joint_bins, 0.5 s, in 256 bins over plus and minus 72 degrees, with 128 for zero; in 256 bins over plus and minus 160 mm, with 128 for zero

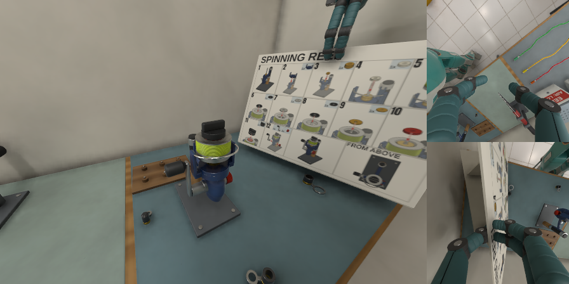R joints -44 91 71 103 105 -109 -81, 242 -547 310, 1 5 -100, 2 100 5, 0, tips 0 -14 147, 12 -2 139, -12 -2 139. L joints 92 105 -57 127 -60 100 80, 292 339 335, 1 0 -100, 85 53 1, 47, tips 0 27 145, 12 -26 147, -12 -48 147. Torso joints 485. Base. Head -46 26. Camera 172 -66 272, 63 -65 -43, -72 -70 0

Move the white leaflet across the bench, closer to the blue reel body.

132 141 119 131 134 135 103 1 128 128 128 128 128 128 128 128 128 128 128 128 128 128 128 128 95 128 128 128 128 128 128 128 128 128 128 128 128 128 128 128
